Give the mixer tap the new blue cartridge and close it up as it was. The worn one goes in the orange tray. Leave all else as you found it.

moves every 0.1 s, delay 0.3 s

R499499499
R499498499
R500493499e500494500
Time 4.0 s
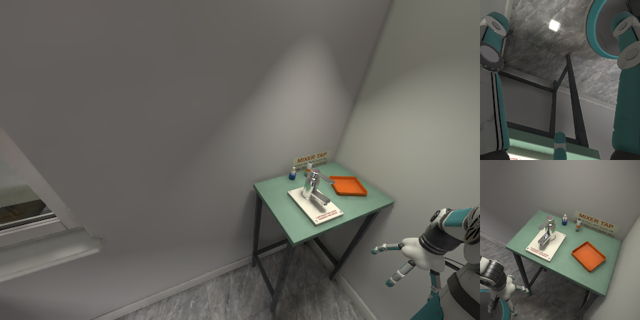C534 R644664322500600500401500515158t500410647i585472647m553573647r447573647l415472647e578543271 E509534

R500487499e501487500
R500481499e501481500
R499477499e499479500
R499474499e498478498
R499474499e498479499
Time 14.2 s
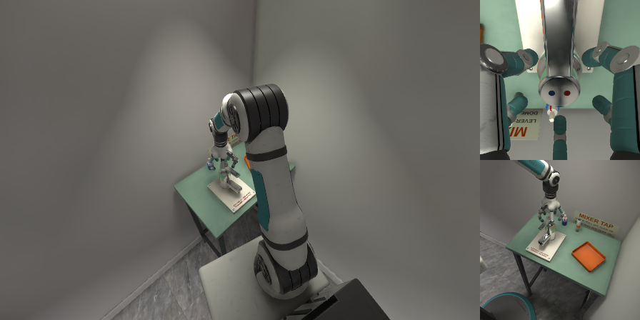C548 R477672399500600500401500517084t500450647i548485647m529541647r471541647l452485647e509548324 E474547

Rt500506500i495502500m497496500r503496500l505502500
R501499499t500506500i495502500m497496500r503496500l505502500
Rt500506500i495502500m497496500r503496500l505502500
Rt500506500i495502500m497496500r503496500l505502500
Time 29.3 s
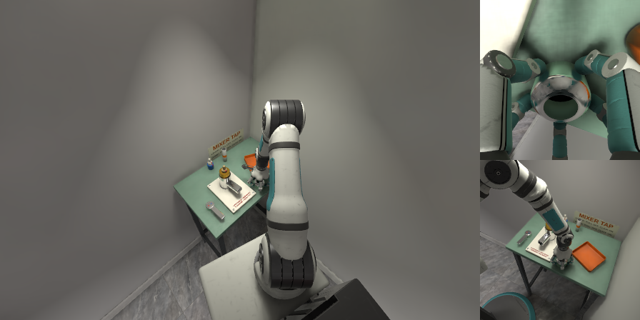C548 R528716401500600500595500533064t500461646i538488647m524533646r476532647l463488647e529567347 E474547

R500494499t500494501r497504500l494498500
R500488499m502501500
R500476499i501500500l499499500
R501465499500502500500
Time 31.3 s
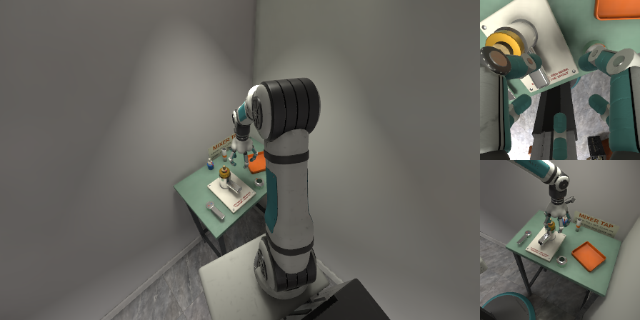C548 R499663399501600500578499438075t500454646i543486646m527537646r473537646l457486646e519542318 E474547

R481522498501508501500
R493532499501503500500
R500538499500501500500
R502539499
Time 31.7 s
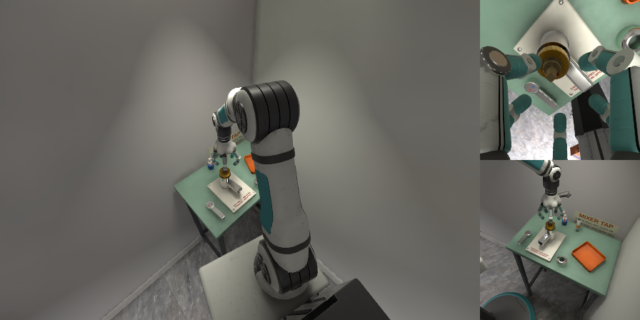C548 R479666398500600500556500417075t500454646i543486646m527537646r473537646l457486646e511546321 E474547

R502530499
R502517499
R502506499
R502501499
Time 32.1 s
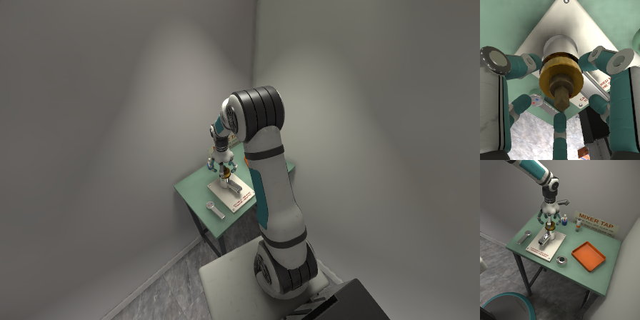C548 R478681398500600500555499416075t500454646i543486646m527537646r473537646l457486646e508550327 E474547

hold
hold
hold
hold
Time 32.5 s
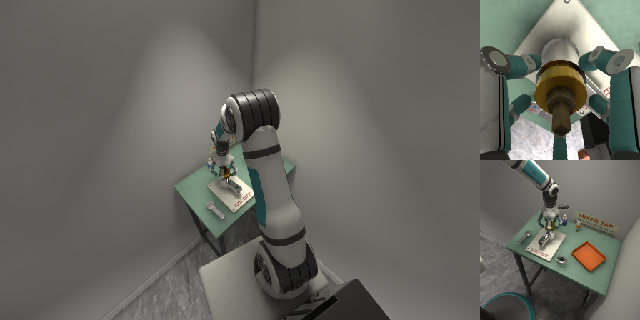C548 R478685398500600500555500417075t500454646i543486646m527537646r473537646l457486646e507552329 E474547

hold
R502499500
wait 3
R501499499t500503500i497501500m498498500r502498500l503501500
Rt500504500i496501500m497497500r502497500l504501500
Rt500504500i496501500r502497500
Rt500504500i496501500m498497500r502497500l504501500
Rt500504500i496501500m498497500r502497500l504501500
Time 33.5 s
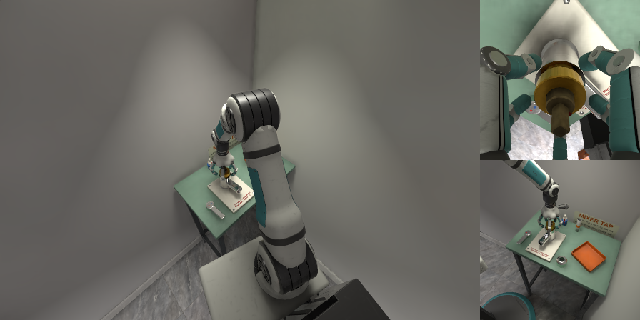C548 R478685398500600500555500417075t500455646i543486646m527537646r473537646l457486646e507552330 E474547

Rt500504500i496501500m498497500r502497500l504502500
Rt500504500i496501500m498497500r502497500l504502500
Rt500504500i496501500m498497500r502497500l504501500
Rt500504500i496501500m498497500r502497500l504501500
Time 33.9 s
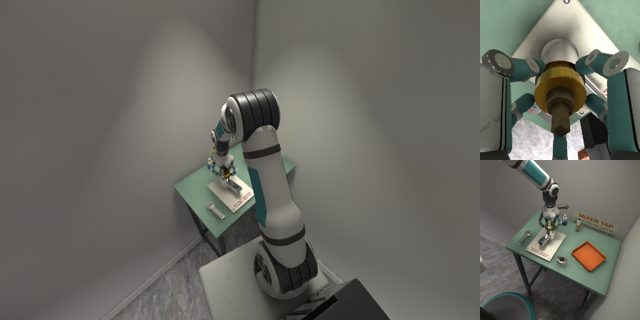C548 R478685398500600500555500417064t500461646i538488646m524533646r476533646l462487646e507552329 E474547

Rt500504500i496502500m498497500r502497500l504501500
Rt500499500i501500500m501501500r502497500l501500500
R501499499500498500500t500504499i494502498m497496499r503496499l505502498
R501500499500490500500t500513495i482506492m489485493r510486493l517506493
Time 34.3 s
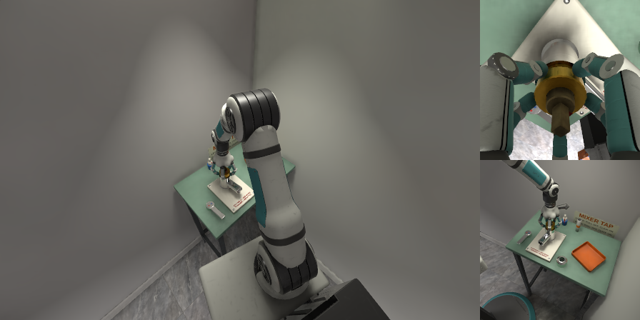C548 R478685398500600500555500417057t500465647i534489647m522530646r478530646l466489646e507552329 E474547

R501500499500481500500t500522490i471509485m482476486r517477486l528509485
R501499499500473501500t500523489i468510483m481474484r519474484l531510484
R502499499500468501500l530510484
R502498499500470500500r519475485
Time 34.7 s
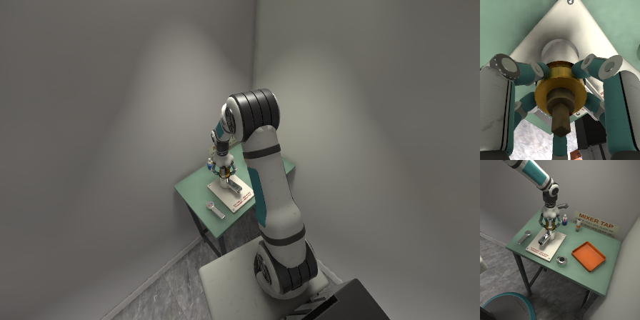C548 R478686398500600500563500422053t500466646i533490646m521529646r479528646l468489646e507553330 E474547

R501498499500476500500i470509484r519476485
R501499499500486500500
hold
hold
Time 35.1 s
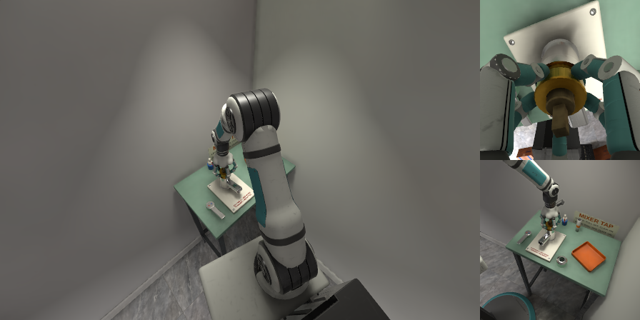C548 R478686398500600500591500459052t500467646i532490646m520528645r479528645l468489645e507552329 E474547

R502498499500487500500t500520491i472508486m484476487r518478487l527510486
R502498499500472500500t500517493i476507489m486480489r516481489l523508489
R501498499500459500500t500515494i478506491m487482491r514484491l520508491
R501498500500451501500t500514494i480505492m488484492r513485492l518507492
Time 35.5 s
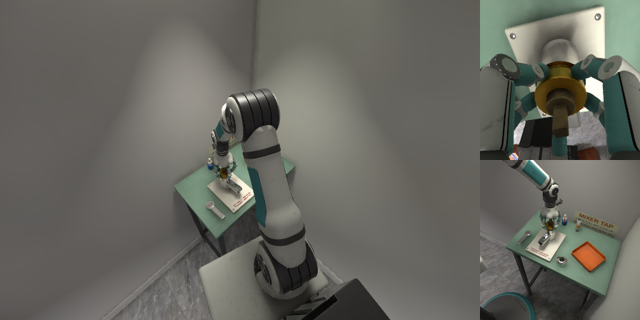C548 R478686398500600500595500470052t500467646i532490646m520528645r479528645l468489645e507552329 E474547

R501499500500447501500t500512495i482505493m489485493r512487493l517506493
R501499500500446500500i483505493m490486494r511487494l516506494
R501499500500446500500t500511496i484504494m490487494r511488494l515505494
R501499500500446500500m491487494
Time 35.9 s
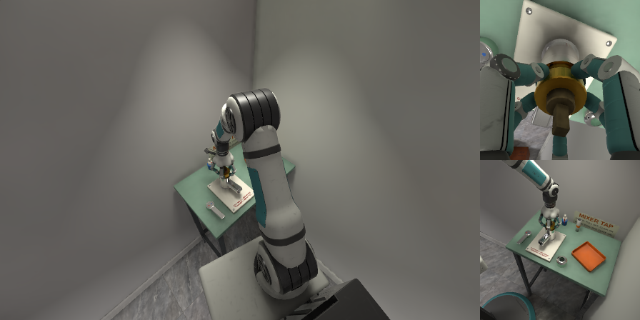C548 R478686398500600500596500528052t500467646i532489646m521528646r479528646l468490646e507552329 E474547

R501499500500446500500i485504494r511489494l515505494
R501499500500446500500t500511496m491488494l514505494
R501499500500446500500
R501499500500446500500t500510496m491488495r510490495
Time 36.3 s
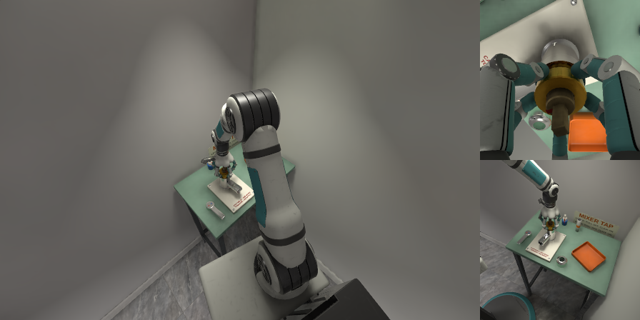C548 R478685398500600500547500588053t500466646i532489646m521528646r479528646l468489646e507552330 E474547

R501499500500446500500l514505495
R501499500500446500500m492489495
R500499500500446500500i486504495
R500499500500446500500
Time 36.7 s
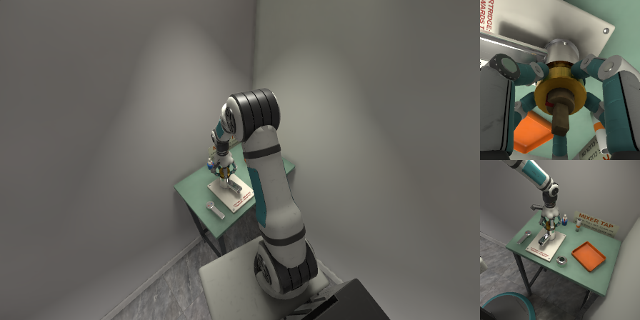C548 R478685398500600500469500595053t500466646i532489646m521528646r479528646l468489646e507552330 E474547

R500499500500445500500
R500499499500445500500
R500499499500446500500
R501499499500446500500
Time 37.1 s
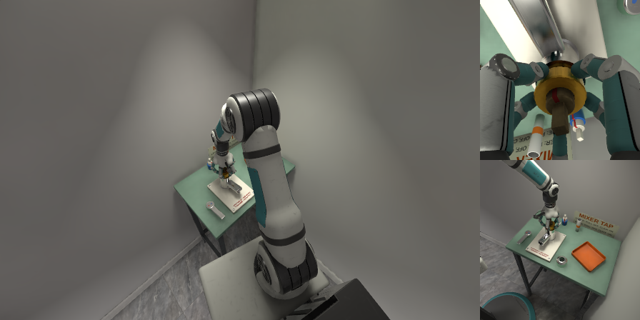C548 R478685398500600500406500534053t500466646i533489646m521528646r479528646l468489646e507552330 E474547

R501499499500446500500
R501499499500446500500
R501499499500446500500
R501499499500446500500
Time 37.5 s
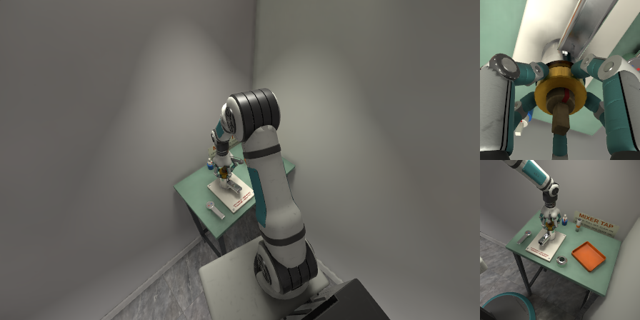C548 R478685398500600500406500465053t500466646i533489646m521528646r480528646l468489646e507552329 E474547

R501499499500446500500
R501499499500447500500
R501499499500455501500
R501499499500465501500
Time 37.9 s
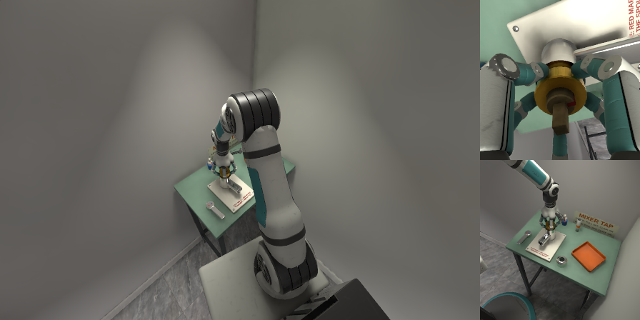C548 R478685398500600500470500405053t500466646i533489646m521528646r480528646l468489646e507552329 E474547

R501499499500480500500
hold
hold
Rt500508497i489503496m493492496r507492496l510503496
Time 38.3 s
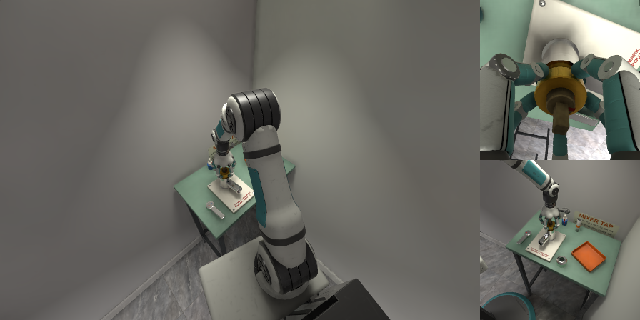C548 R478685398500600500519500402053t500466646i533489646m521528646r480528646l468489646e507552329 E474547

R501499499500501500500t500503499i496501499m497497499r502497499l504501499
Rt500499500i501500500m500501500r500501500l499500500
R501499499500501500500
R502499499500502500500t500499500m500501500r500501500l499500500
R502499499500504500500t500499500i501500500m500501500r499501500
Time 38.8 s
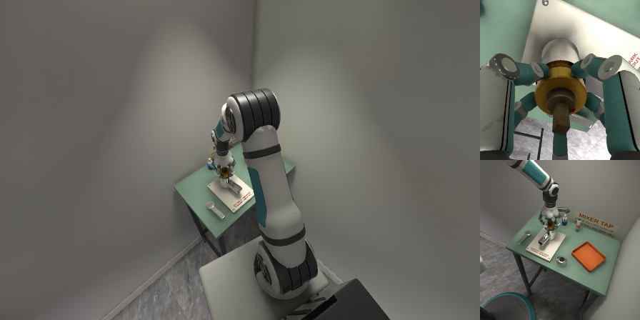C548 R478685398500600500521500402054t500466646i533489646m522529646r479529646l468489646e507552329 E474547

R501499499500515501500t500497500i503499500m502502500r498502500l497499500
R501499499500528501500t500496500i504499500m502502500r498502500l497498500
R502499499500540500500t500498500
R502499500500549500500t500498500m500501500l498499500
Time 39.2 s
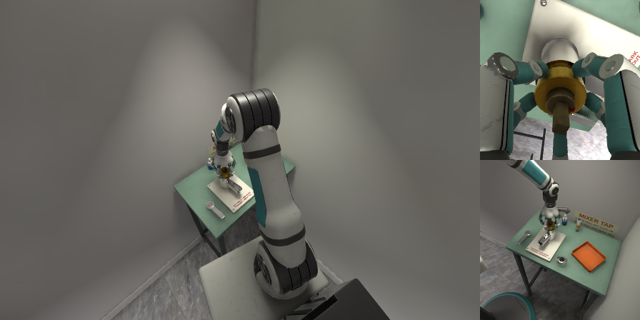C548 R478685398500600500518500402057t500464646i535488647m522530646r479530646l466489646e507552329 E474547

R501499500500552500500l498500500
R501499499500553500500
R501499499500553500500t500499500r499501500l499500500
R501498499500553500500m500501500
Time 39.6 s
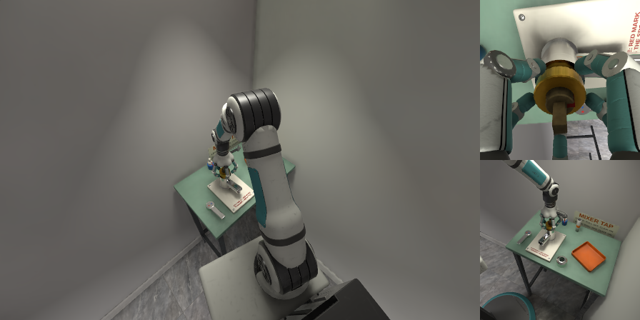C548 R478685398500600500463500407063t500461646i538487647m524532646r477532646l463488646e507552329 E474547

R501498499500553500500
R501499499500553500500
R501499500500553500500
R501499500500553500500
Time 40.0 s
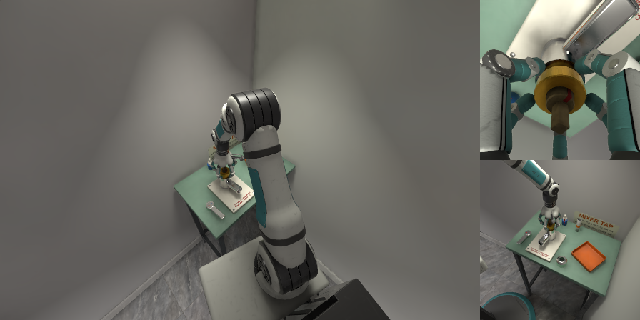C548 R478685398500600500405500470065t500459646i538487647m524533646r476533646l462488646e507552329 E474547

R501499499500553500500
R501499499500553500500
R502499499500553500500
R502499499500553500500
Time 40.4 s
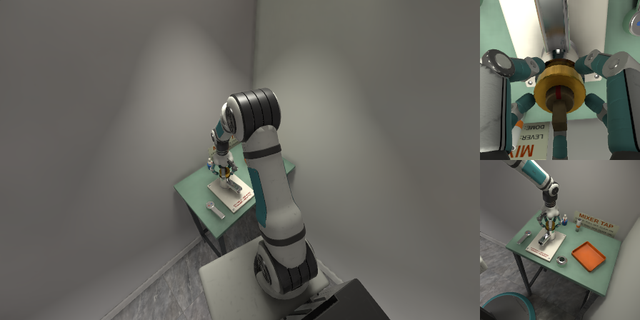C548 R478685398500600500407500537065t500459646i538487647m524533646r476533646l462488646e507552329 E474547

R502499499500553500500
R501499500500553500500
R501499500500553501500
R501499499500553501500
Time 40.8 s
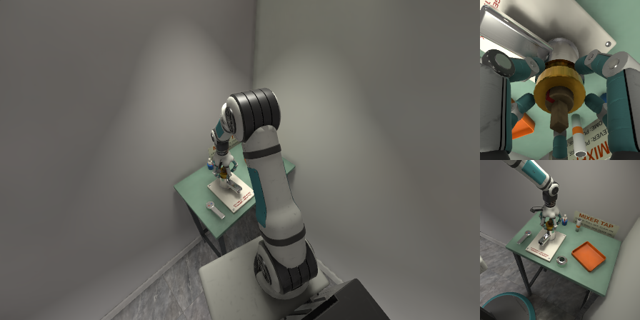C548 R478685398501600500461500592065t500459646i538487647m524533646r476533646l462488646e507552329 E474547

R501499499500553500500
R501499499500553500500
R501499499500553500500
R502499499500553500500
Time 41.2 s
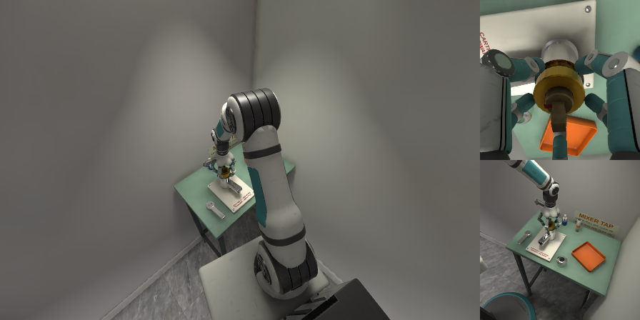C548 R478685398500600500547500588065t500459646i538487647m524533646r476533646l462488646e507552329 E474547

R502499499500553500500
R501498500500553500500
R501498500500553500500
R501499499500553500500
